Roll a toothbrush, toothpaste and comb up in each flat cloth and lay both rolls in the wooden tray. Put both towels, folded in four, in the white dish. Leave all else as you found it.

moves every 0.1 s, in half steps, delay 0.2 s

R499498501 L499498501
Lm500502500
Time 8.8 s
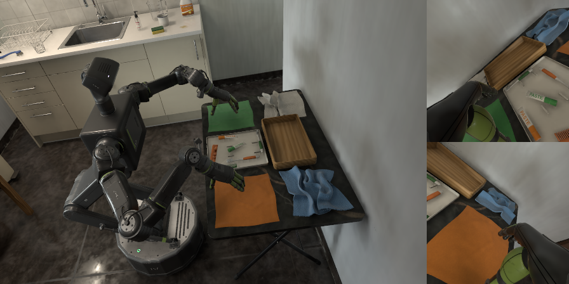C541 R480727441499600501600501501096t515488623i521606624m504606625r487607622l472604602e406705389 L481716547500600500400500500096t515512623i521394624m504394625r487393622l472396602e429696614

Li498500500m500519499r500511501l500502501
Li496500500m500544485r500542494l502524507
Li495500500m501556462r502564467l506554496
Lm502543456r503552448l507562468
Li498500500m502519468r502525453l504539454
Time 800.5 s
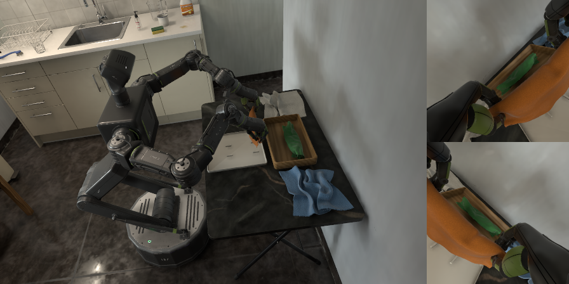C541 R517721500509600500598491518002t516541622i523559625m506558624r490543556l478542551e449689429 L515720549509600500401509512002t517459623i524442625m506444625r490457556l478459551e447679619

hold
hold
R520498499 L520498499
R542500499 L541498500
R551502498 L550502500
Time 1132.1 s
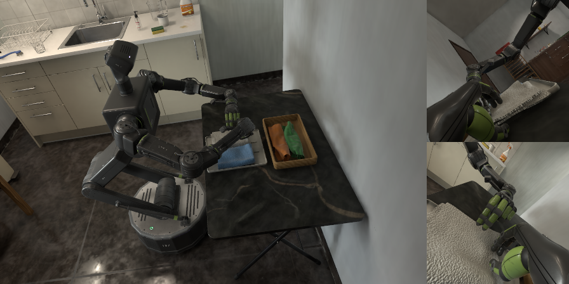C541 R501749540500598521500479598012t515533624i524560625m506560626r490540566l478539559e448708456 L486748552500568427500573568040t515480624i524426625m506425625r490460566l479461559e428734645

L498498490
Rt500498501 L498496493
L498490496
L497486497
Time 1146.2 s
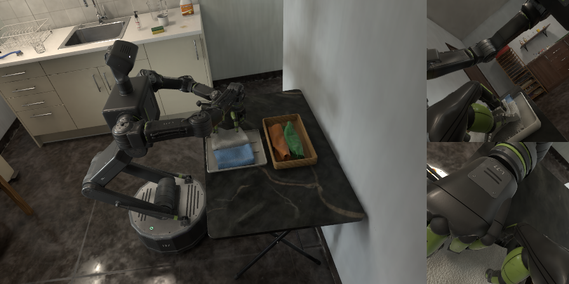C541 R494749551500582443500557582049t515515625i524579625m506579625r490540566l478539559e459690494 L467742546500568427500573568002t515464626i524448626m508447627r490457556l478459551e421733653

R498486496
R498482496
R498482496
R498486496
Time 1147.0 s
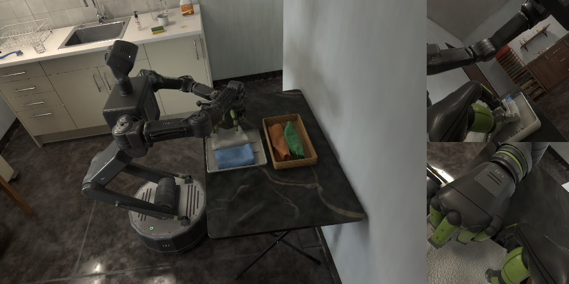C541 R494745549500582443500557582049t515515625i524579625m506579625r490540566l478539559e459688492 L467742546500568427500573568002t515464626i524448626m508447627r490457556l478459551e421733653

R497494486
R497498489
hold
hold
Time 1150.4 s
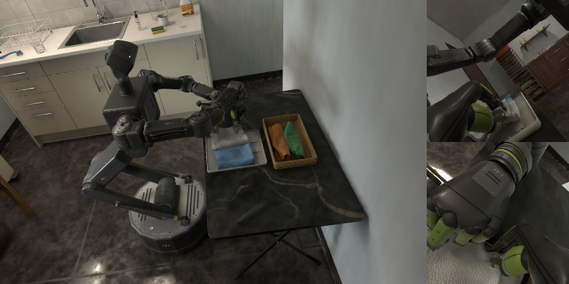C541 R494746550500582443500557582002t515536625i524552626m506553627r490540562l479539556e459689493 L467742546500568427500573568002t515464626i524448626m508447627r490457556l478459551e421733653

Rl500500498
R499496499r500501497l500500498
R504488496l500501498 L500492497
R507478493r500501498 L503486497
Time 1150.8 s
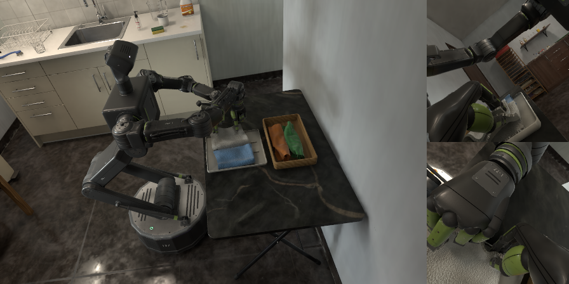C541 R494746550500582443500557582001t515536625i524552626m506553627r490540559l479539554e459689493 L467742546500568427500573568002t515464626i524448626m508447627r490457556l478459551e421733653

R508472491r500501498l500501499 L503482497
R511472491l500501499 L503482497
R511474491r500501499 L503482497
R510474493r499501499l500501499 L503482497
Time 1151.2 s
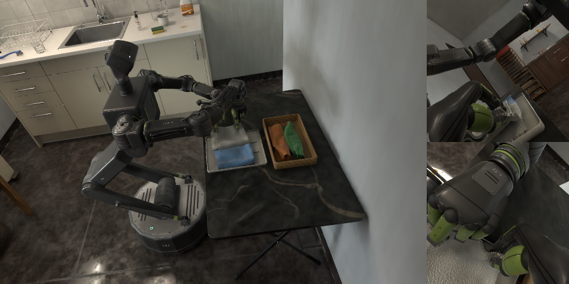C541 R496742549500582443500557582001t515536625i524552626m506553627r490541557l478541552e459687493 L468739545500568427500573568002t515464626i524448626m508447627r490457556l478459551e422732652

R510474493r499502499 L504482496
R510474493 L501484496e510486501
L500490497e506490503
R500494497
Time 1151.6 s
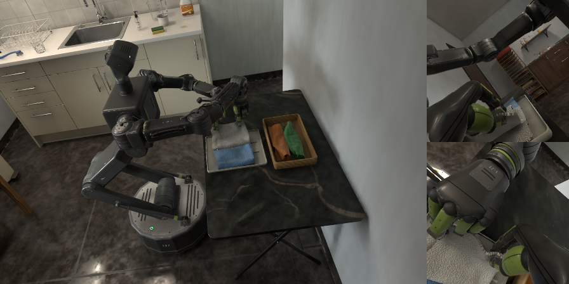C541 R498736548500582443500557582001t515536625i524552626m506553627r490543556l478542551e458685494 L469736545500568427500573568002t515464626i524448626m508447627r490457556l478459551e424730653

hold
hold
R497482486 L495484485
R495466473e499478477 L494470472
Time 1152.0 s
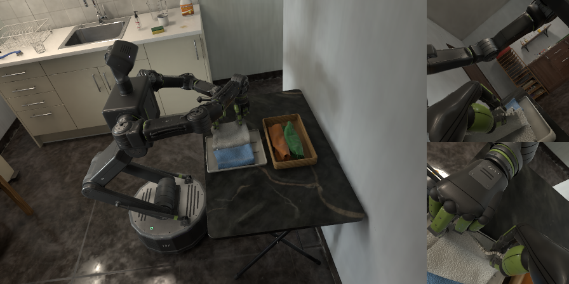C541 R499735548500582443500557582001t515536625i524552626m506553627r490543556l478542551e458684494 L469735545500568427500573568002t515464626i524448626m508447627r490457556l478459551e424729653

R495460468e498474473 L493466469
R496462472 L494466475
R495464479 L495466479
R495464485 L497468483
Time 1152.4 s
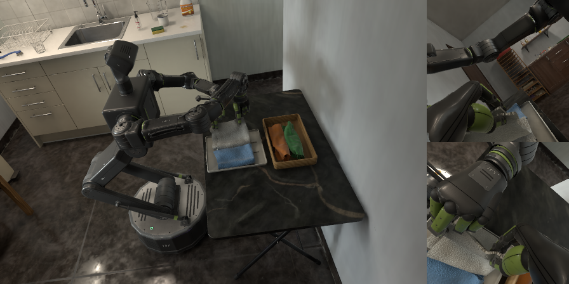C541 R498728542500582443500557582002t515536625i524552626m506553627r490543556l478542551e458680489 L468729539500568427500573568002t515464626i524448626m508447627r490457556l478459551e429726651

R497466486 L495468487
R498466490 L497466492
R498466496506500500500 L497468494503498500500
R497466500508500500500 L497468500507498501500
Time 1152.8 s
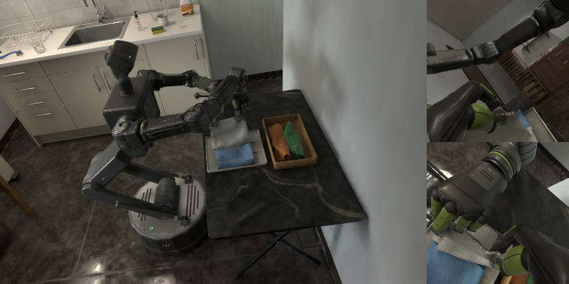C541 R498721539500582443500557582002t515536625i524552626m506553627r490543556l478542551e457676487 L468722537500568427500573568002t515464626i524448626m508447627r490457556l478459551e432723650

R499468501511500500500 L497468503508500500500e514458508
R499470504511500500500 L499468504508502500500
R499470504511500500500 L499470507508500500500
R499470504511500500500 L497470509508500500500
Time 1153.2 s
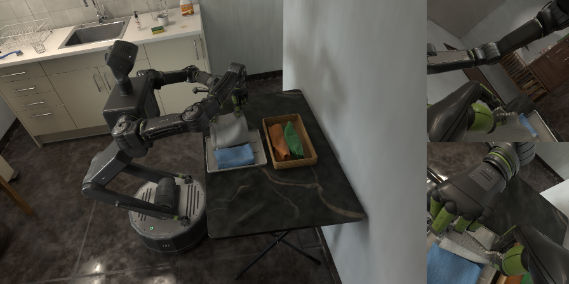C541 R498714540500586449500551586001t515536625i524552626m506553627r490543556l478542551e457674485 L468716537500572431500569572002t515464626i524448626m508447627r490457556l478459551e435715651

R497470506511500500500 L497468509508500500500
R497468509511500500500 L497468509507500501500
R499468510511500500500 L499470510507500501500
R498470511511500500500e496488499 L499470513506500500500
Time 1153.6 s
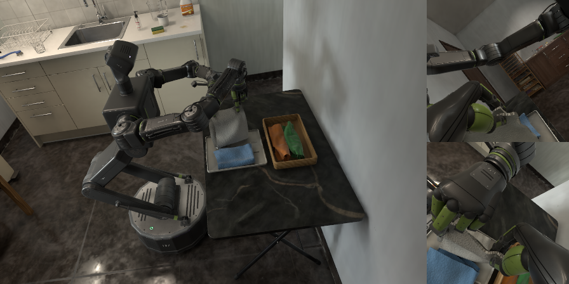C541 R498708542500590457500543590001t515537625i524552626m506554627r490543556l478542551e456673484 L468709540500576435500565576002t515464626i524448626m508447627r490457556l478459551e436708653

R498470514511500500500e496488502 L499468516506500500500
R499468516511500500500e496492504 L498468517506500500500
R498468517513500501500e499490510 L498468517506500500500
R498470517513500501500 L499468518506500500500
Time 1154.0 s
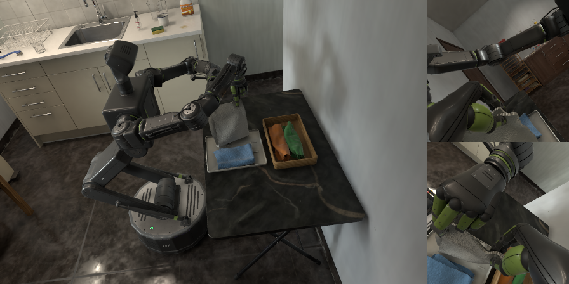C541 R498702546500594465500535594001t515537625i524552626m506554627r490543556l478542551e456670485 L468703543500579439500561579002t515465626i524448626m508447627r490457556l478459551e436703654

R498470517511500500500 L499470518506500500500
R499470518511500500500 L498470520506500500500
R499472518 L498472520
R498474520 L498472520
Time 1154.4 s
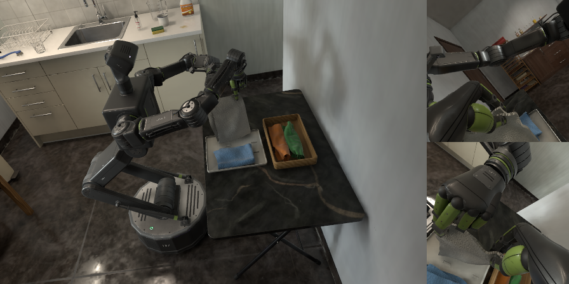C541 R498696550500596473500527596001t515537625i524552626m506554627r490543556l478542551e456668487 L468697548500582442500558582002t515465626i524448626m508447627r490457556l478459551e435699656

R498474520 L498474520
R498474520 L498474520
R498476520501500499500 L498476520e493484507
R496476521 L498476520
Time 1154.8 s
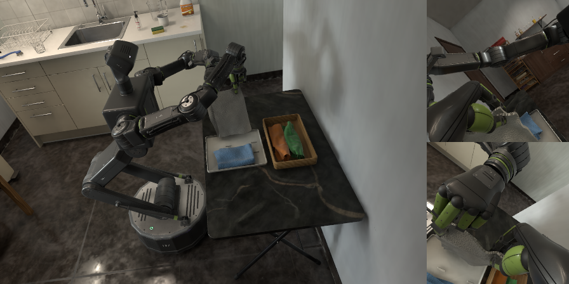C541 R498691555499596474500526596001t515537625i524552626m506554627r490543556l478542551e455665493 L468692553500582442500558582002t515465626i524448626m508447627r490457556l478459551e434697658

R496476521e491478536 L498476520
R498478520e487474534 L498478520
R498486511 L498486511
R499494501
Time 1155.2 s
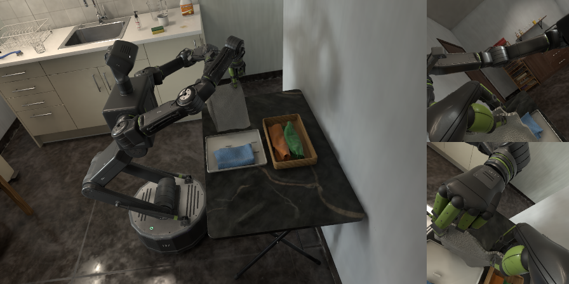C541 R498686560500597474500526597001t515537625i524552626m506554627r490543556l478542551e453661500 L468687558500582442500558582002t515465626i524448626m508447627r490457556l478459551e432694660

hold
hold
hold
L497498500
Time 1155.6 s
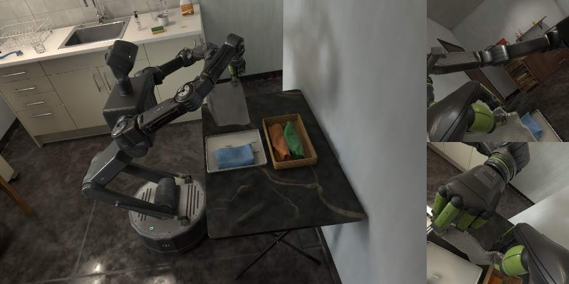C541 R498686561500597474500526597001t515537625i524552626m506554627r490543556l478542551e452660501 L468686558500582442500558582002t515465626i524448626m508447627r490457556l478459551e432694660

hold
hold
hold
hold
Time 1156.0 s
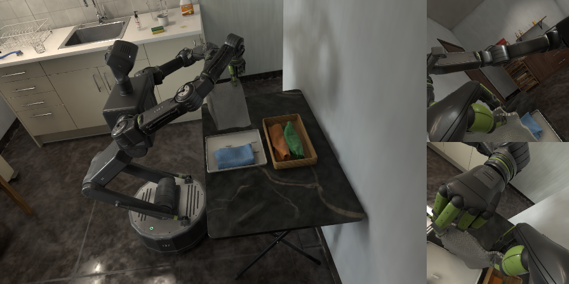C541 R498686561500597474500526597001t515537625i524552626m506554627r490543556l478542551e452660501 L468686559500582442500558582002t515465626i524448626m508447627r490457556l478459551e431694660

hold
hold
hold
hold
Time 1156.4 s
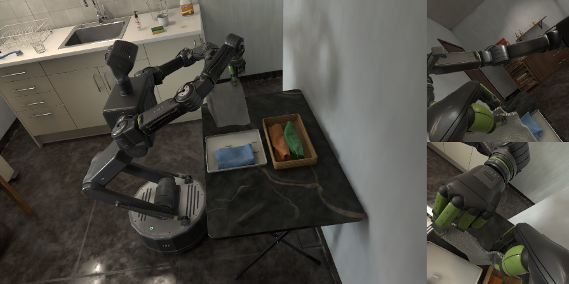C541 R498686561500597474500526597001t515537625i524552626m506554627r490543556l478542551e452660501 L468686559500582442500558582002t515465626i524448626m508447627r490457556l478459551e431694660

hold
hold
hold
hold
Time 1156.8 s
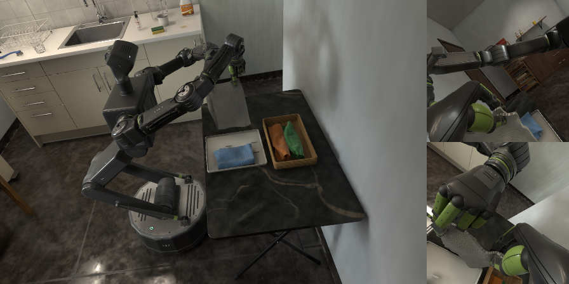C541 R498686561500597474500526597001t515537625i524552626m506554627r490543556l478542551e452660501 L468686559500582442500558582002t515465626i524448626m508447627r490457556l478459551e431694660

hold
hold
hold
hold
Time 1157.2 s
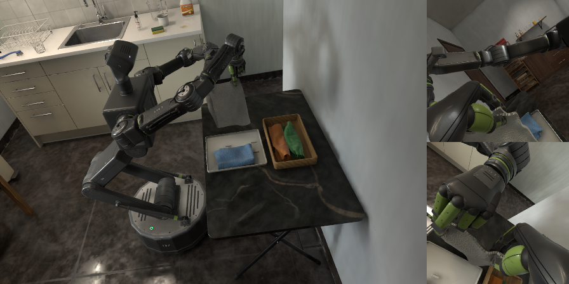C541 R498686561500597474500526597001t515537625i524552626m506554627r490543556l478542551e452660501 L468686559500582442500558582002t515465626i524448626m508447627r490457556l478459551e431694660

hold
hold
hold
hold
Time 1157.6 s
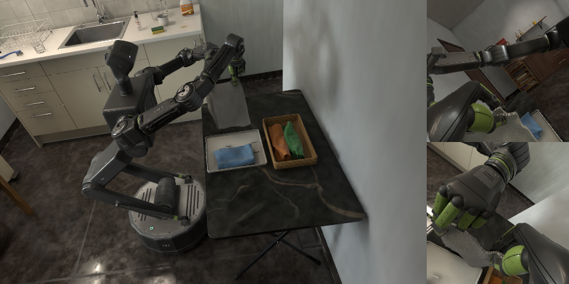C541 R498686561500597474500526597001t515537625i524552626m506554627r490543556l478542551e452660501 L468686559500582442500558582002t515465626i524448626m508447627r490457556l478459551e431694660

hold
hold
hold
hold
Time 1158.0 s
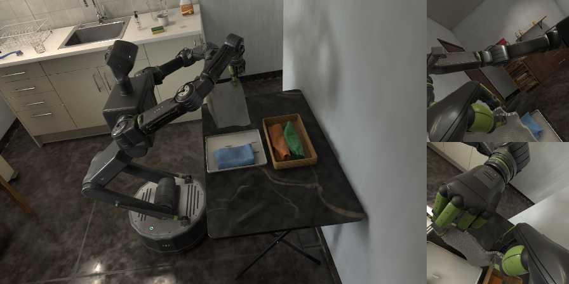C541 R498686561500597474500526597001t515537625i524552626m506554627r490543556l478542551e452660501 L468686559500582442500558582002t515465626i524448626m508447627r490457556l478459551e431694660

hold
hold
hold
hold
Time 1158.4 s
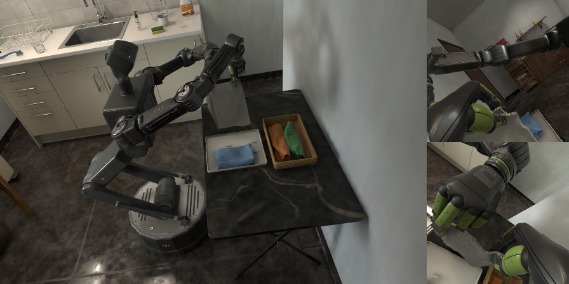C541 R498686561500597474500526597001t515537625i524552626m506554627r490543556l478542551e452660501 L468686559500582442500558582002t515465626i524448626m508447627r490457556l478459551e431694660

hold
hold
hold
hold
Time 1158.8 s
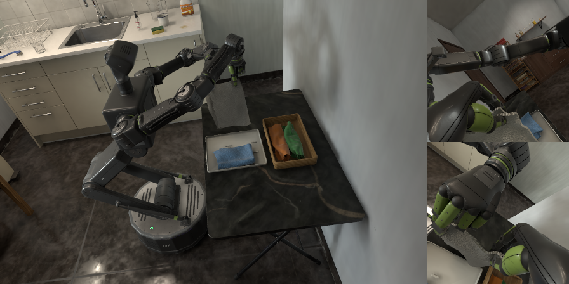C541 R498686561500597474500526597001t515537625i524552626m506554627r490543556l478542551e452660501 L468686559500582442500558582002t515465626i524448626m508447627r490457556l478459551e431694660

hold
hold
hold
hold
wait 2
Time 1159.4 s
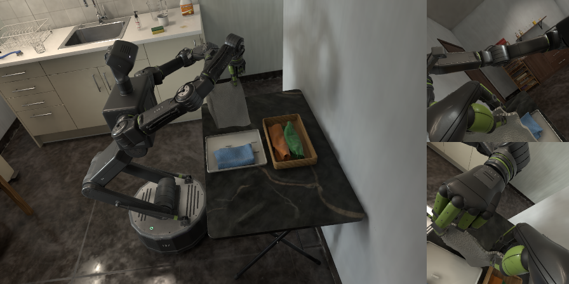C541 R498686561500597474500526597001t515537625i524552626m506554627r490543556l478542551e452660501 L468686559500582442500558582002t515465626i524448626m508447627r490457556l478459551e431694660

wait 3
R497512497 L498512496
R497526494e505508480 L497526494
R498530490 L497530492
R498526490 L498528490
